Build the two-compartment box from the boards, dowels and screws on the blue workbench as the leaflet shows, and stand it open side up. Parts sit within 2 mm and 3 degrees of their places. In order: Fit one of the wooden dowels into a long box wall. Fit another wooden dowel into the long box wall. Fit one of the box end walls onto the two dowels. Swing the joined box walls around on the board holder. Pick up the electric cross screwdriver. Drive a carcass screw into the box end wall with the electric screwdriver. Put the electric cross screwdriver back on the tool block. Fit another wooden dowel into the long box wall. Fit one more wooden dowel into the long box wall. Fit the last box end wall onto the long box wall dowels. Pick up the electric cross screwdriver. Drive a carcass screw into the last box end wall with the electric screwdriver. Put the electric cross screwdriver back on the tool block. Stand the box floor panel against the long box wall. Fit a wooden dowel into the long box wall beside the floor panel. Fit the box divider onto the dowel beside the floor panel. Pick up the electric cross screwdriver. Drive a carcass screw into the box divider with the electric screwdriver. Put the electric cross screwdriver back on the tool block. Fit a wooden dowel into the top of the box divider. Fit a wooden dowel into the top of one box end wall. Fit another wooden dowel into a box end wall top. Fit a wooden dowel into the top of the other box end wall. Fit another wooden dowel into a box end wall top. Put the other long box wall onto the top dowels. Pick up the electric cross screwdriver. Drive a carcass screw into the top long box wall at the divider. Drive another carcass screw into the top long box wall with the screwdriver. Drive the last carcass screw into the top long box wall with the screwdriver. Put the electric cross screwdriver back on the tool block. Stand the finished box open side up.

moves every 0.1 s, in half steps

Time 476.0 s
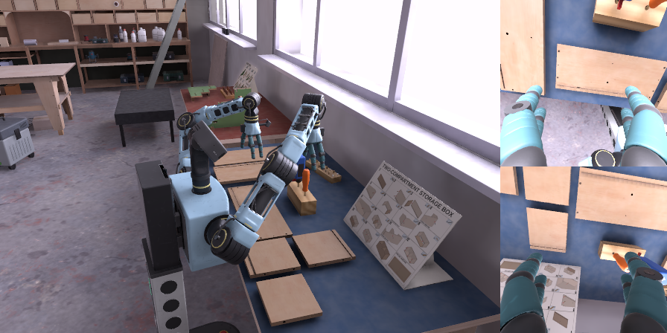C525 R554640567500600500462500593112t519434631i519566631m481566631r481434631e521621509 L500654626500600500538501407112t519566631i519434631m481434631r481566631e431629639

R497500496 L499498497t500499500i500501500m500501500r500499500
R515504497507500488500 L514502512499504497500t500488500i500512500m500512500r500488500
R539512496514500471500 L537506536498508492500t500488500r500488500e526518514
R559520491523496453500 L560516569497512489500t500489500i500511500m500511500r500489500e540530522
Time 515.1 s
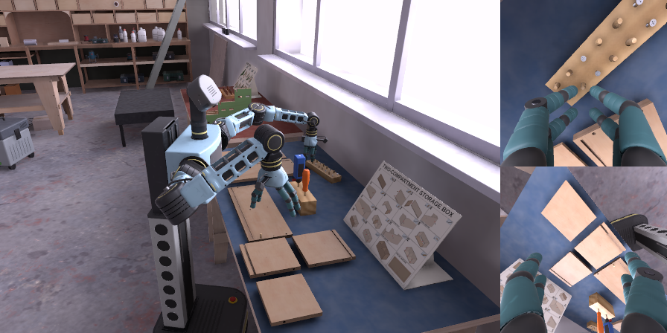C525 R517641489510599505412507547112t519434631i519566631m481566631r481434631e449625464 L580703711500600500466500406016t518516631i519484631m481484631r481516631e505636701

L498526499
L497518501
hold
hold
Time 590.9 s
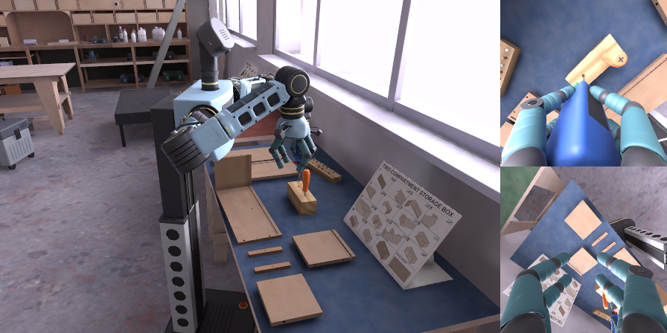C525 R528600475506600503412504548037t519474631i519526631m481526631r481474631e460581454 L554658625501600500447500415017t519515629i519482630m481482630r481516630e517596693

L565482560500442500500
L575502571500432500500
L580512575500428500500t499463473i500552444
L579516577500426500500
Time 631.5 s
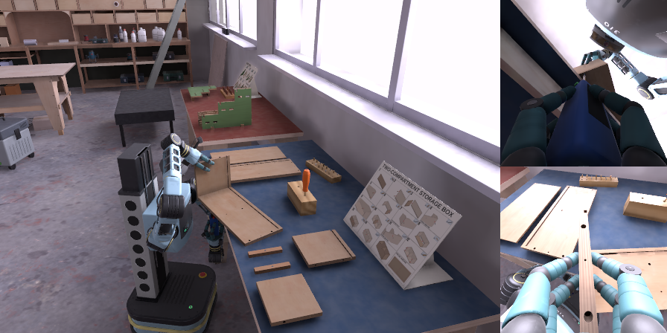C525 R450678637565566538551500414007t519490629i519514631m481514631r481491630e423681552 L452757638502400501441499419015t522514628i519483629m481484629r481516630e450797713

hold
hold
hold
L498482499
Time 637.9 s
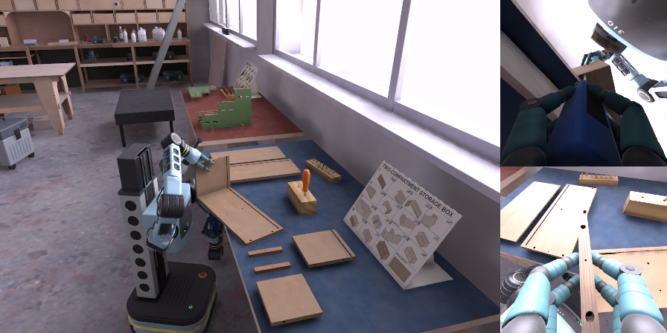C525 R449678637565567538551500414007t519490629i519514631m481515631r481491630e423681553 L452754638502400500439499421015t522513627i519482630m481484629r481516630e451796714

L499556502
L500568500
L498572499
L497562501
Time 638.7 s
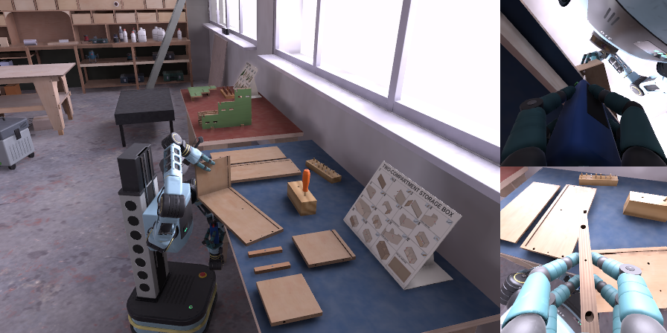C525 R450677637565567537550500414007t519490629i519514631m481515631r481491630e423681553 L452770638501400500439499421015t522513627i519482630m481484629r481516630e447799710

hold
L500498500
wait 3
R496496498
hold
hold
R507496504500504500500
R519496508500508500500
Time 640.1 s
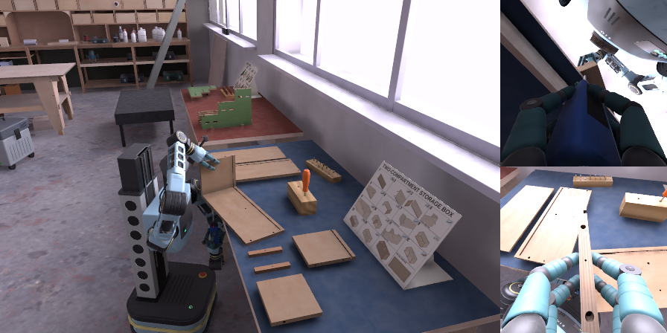C525 R456677640567567533545500411007t519490629i519514631m481515631r481491630e424680556 L452770638502400500439499421015t522513627i519482630m481484629r481516630e447799710

R532496513501512498500
R532496513500510500500
R532496513500510500500
R532496513502512501500
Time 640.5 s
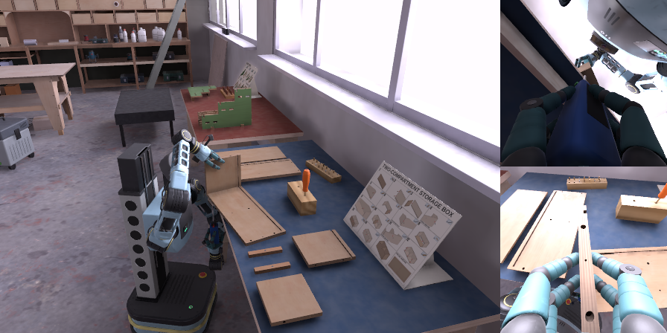C525 R462677642569567529540500408007t519490629i519514631m481515631r481491630e425679560 L452770638502400500439499421015t522513627i519482630m481484629r481516630e447799710

R532498513503512499500
R532496513501510498500
R533496511501510498500
R531496510500510500500
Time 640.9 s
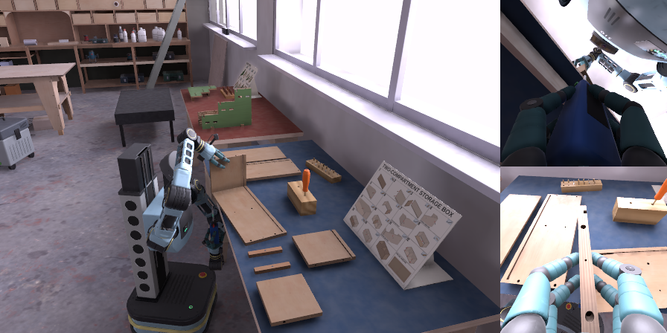C525 R468677644570567525534500406007t519490629i519514631m481515631r481491630e426679564 L452770638502400500439499421015t522513627i519482630m481484629r481516630e447799710

R523496508502510501500
R515496506
hold
hold
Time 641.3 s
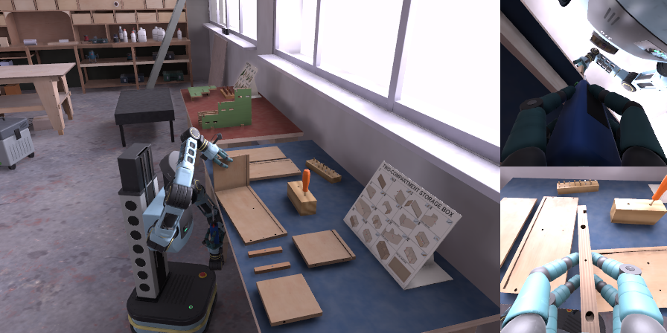C525 R471677645571567523531500405007t519490629i519514631m481515631r481491630e427678567 L452770638502400500439499421015t522513627i519482630m481484629r481516630e447799710

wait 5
Rt500523486i500464476m500463476r500533476
Rt500499500i500499500m500499500r500499500
Rt500498500i500502500m500502500r500498500
Rt500497500i500504500m500504500r500497500
Rt500490500i500510499m500510499r500488500
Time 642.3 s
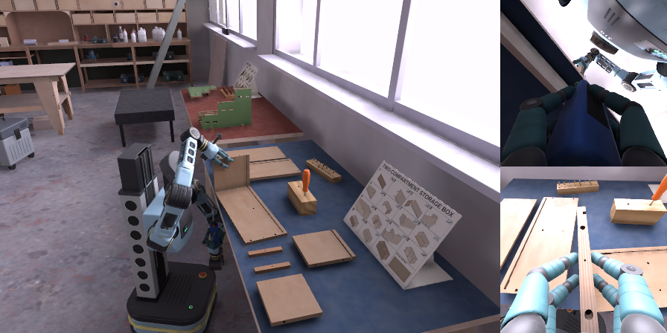C525 R471677645571567523531500405014t519487630i519517631m481518631r481488630e427678567 L452770638502400500439499421015t522513627i519482630m481484629r481516630e447799710

R498500499t500484500i500514499m500514499r500482500
Rt500487501i500510500m500509500r500486501
Ri500505500m500503500
hold
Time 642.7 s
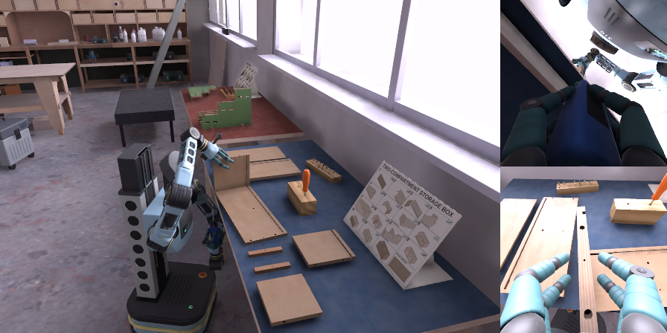C525 R471677645571567523531500405039t519473630i519528631m481529631r481473631e427678567 L452770638502400500439499421015t522513627i519482630m481484629r481516630e447799710

hold
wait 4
R486486497
R463466489
R442446482
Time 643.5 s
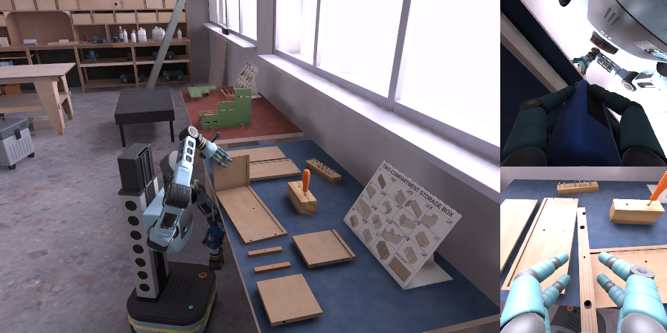C525 R468674644571567523531501405040t519472631i519528631m481528631r481472631e426678567 L452770638502400500439499421015t522513627i519482630m481484629r481516630e447799710

R428434477
R430436478498500499500
R442448482
R459464487
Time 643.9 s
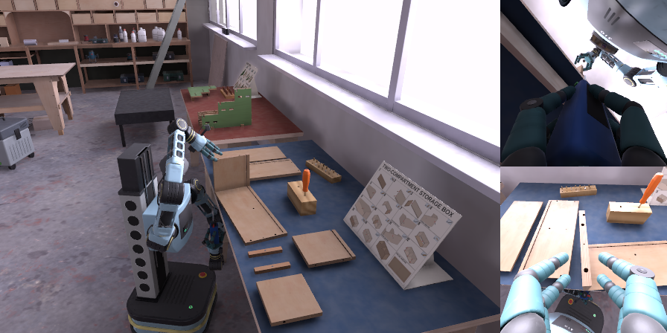C525 R458664641571567523531500405041t519472631i519528631m481528631r481472631e420675569 L452770638501400500439499421015t522513627i519482630m481484629r481516630e447799710

hold
R490490497
hold
R497498501
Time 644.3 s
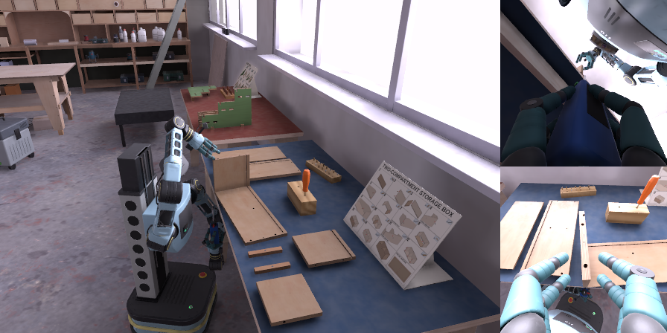C525 R456663640571567523531500405041t519472631i519528631m481528631r481472631e419675569 L452770638502400500439499421015t522513627i519482630m481484629r481516630e447799710

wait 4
R499502502
hold
hold
hold
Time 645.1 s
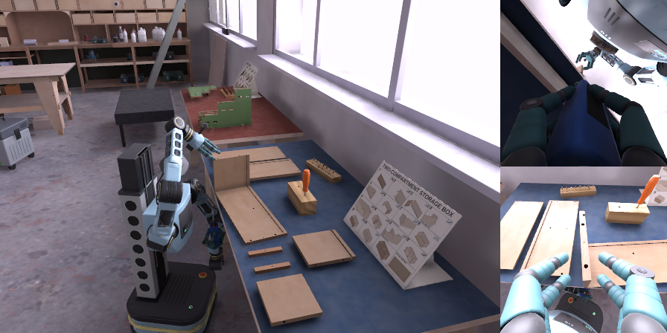C525 R456663641571567523531500405041t519472631i519528631m481528631r481472631e419675569 L452770638502400500439499421015t522513627i519482630m481484629r481516630e447799710

hold
B497499500
B490496500
B479492500
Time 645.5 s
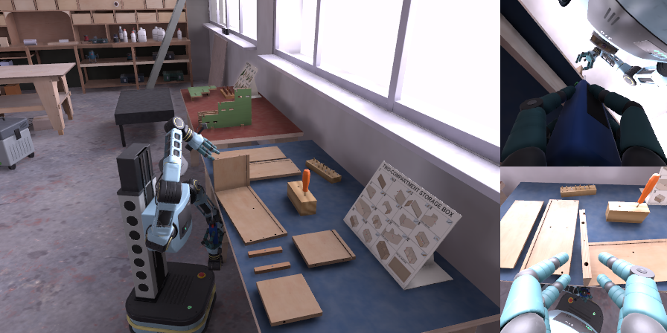C525 R454663640571567523531500405041t519472631i519528631m481528631r481472631e417675569 L449770638502400500439499421015t522513627i519482630m481484629r481516630e445799710

B468487500
B458483500
B450479500
B444477500
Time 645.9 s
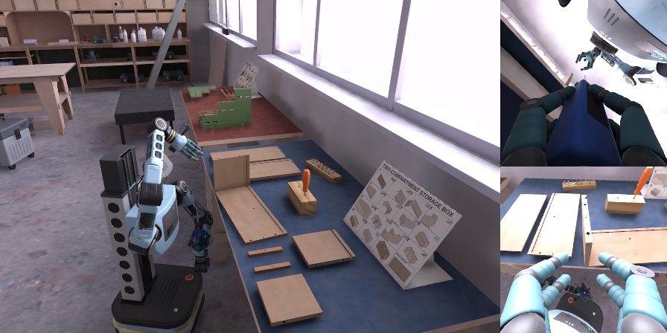C525 R434663635571567523531500405041t519472631i519528631m481528631r481472631e400675565 L430770633501400500439499421015t522513627i519482630m481484629r481516630e428799705

B440475500
B437475500
B437474500
B439475500
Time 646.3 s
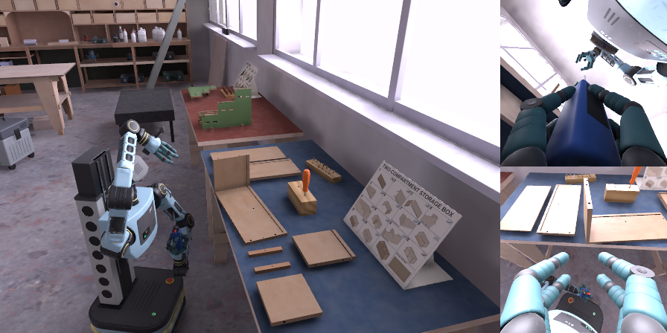C525 R407663628571567523531500405041t519472631i519528631m481528631r481472631e373675558 L403770626501400500439499421015t522513627i519482630m481484629r481516630e401799699

B443477500
B449480500
R499500502 B457483500
L500498500 B467486500
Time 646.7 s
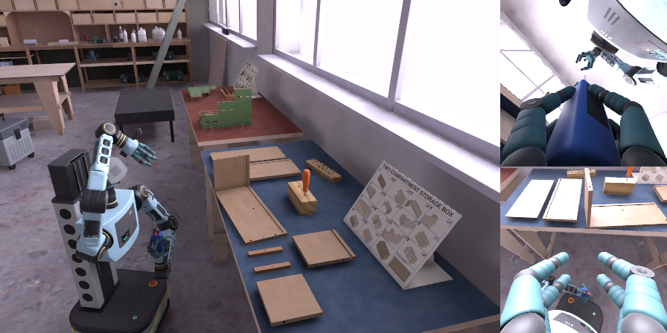C525 R385663623571567523531500405041t519472631i519528631m481528631r481472631e350675552 L381770621501400500439499421015t522513627i519482630m481484629r481516630e378799693

B477491500
B489495500
hold
hold
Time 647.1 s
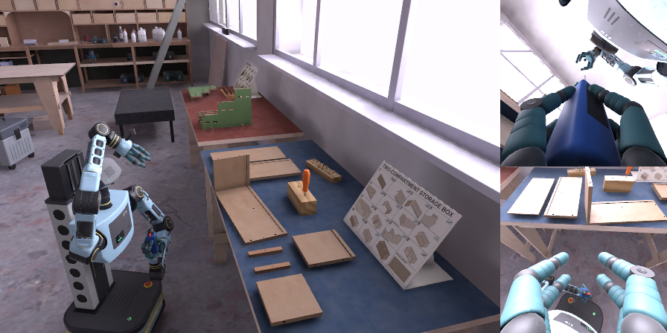C525 R381663622571567523531500405041t519472631i519528631m481528631r481472631e344675550 L377770619502400500439499421015t522513627i519482630m481484629r481516630e372799691

hold
hold
hold
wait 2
R497496501 L498496499
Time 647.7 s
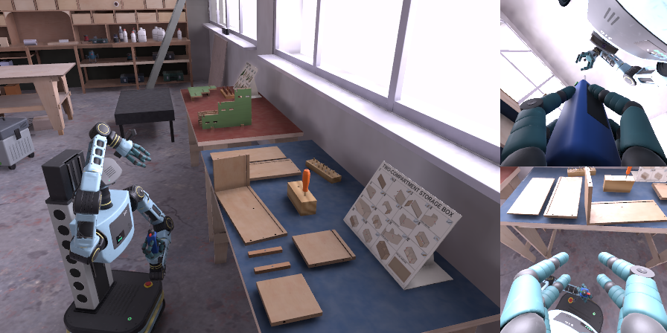C525 R382663622571567523531500405041t519472631i519528631m481528631r481472631e344675550 L377770619502400500439499421015t522513627i519482630m481484629r481516630e372799691

R497492501e500492500 L498490499e500492500
R497484501e500484500 L498482499e500484500
R498476499e501476498 L499472502e500474500
R498468499e501468498 L499466502e500466500
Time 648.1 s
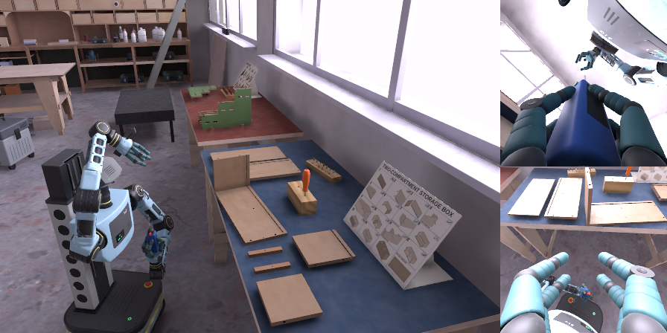C525 R382661622571567523531500405041t519472631i519528631m481528631r481472631e344673551 L377769619502400500439499421015t522513627i519482630m481484629r481516630e372797691

R498458499e501458498 L499456502e500458500
R497450501e500450500 L498448499e500450500
R497442501e499446502 L498440499e502446501
R497436501e499444506 L498434499e503444504
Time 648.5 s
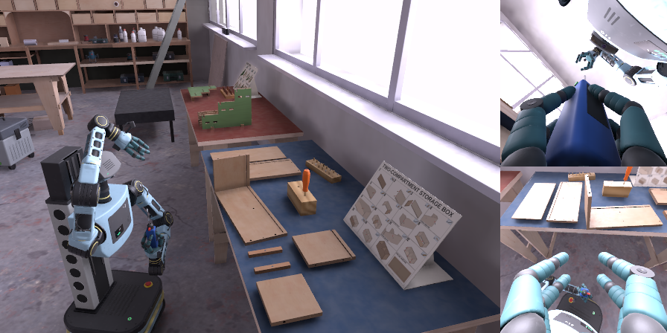C525 R382653622571567523531500405041t519472631i519528631m481528631r481472631e344665551 L377760619502400500439499421015t522513627i519482630m481484629r481516630e372790691

R498434499e498444508 L498432499e503444504
R498438499e500446504 L500438500e501444503
R498440499e499446502 L499440502e501444503
R498444499e500446500 L499442502e502444501
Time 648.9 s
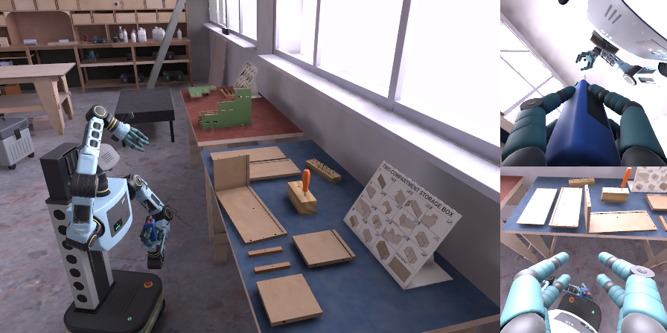C525 R382643622571567523531500405041t519472631i519528631m481528631r481472631e344656552 L377750619502400500439499421015t522513627i519482630m481484629r481516630e372781692

R497446501e501446498 L497444501e500446500
R496446500e501446498 L498444499e500446500
R496444500e501446498 L498444499e500446500
R496446498e501446498 L498444499e500446500
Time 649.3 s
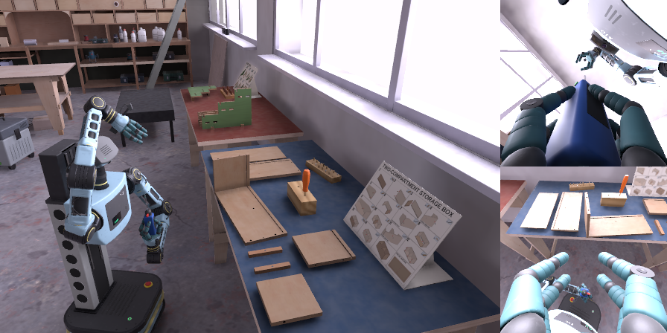C525 R382635622571567523531500405041t519472631i519528631m481528631r481472631e344647552 L377742619502400500439499421015t522513627i519482630m481484629r481516630e372772692

R498444499e500446500 L498442499e500446500
R498446499e500446500 L498444499e500446500
R497446501e500446500 L498444499e500446500
R497448501e501446498 L497446501e500446500
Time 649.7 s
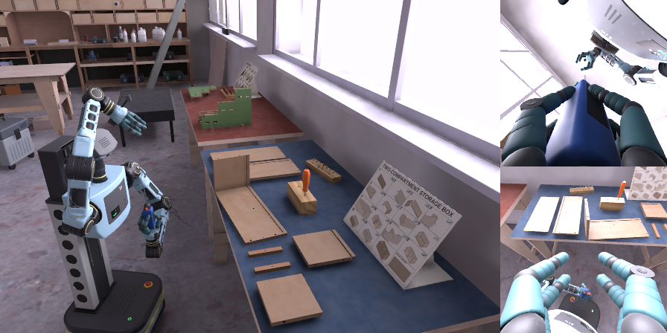C525 R382626622571567523531500405041t519472631i519528631m481528631r481472631e344638552 L377734619502400500439499421015t522513627i519482630m481484629r481516630e372763692

R497444501e500446500 L497442501e502444501
R498444499e500446500 L499442502e502444501
R498444499e500446500 L500442500e502444501
R497446501e501446498 L500444500e500446500
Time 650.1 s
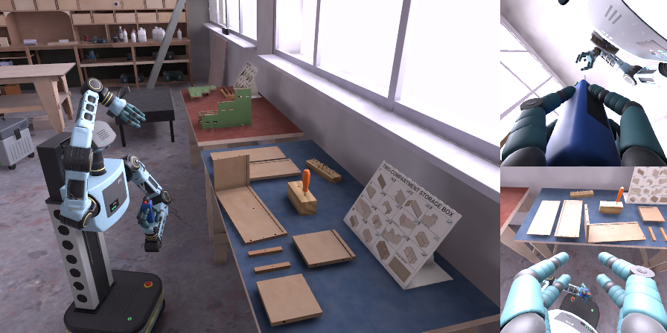C525 R382616622571567523531500405041t519472631i519528631m481528631r481472631e344630552 L377723619502400500439499421015t522513627i519482630m481484629r481516630e373754692

R497446501e501446498 L498444499e500446500
R497446501e501446498 L498446499e500446500
R496444500e500446500 L498442499e500446500
R496444498e500446500 L498442499e500446500
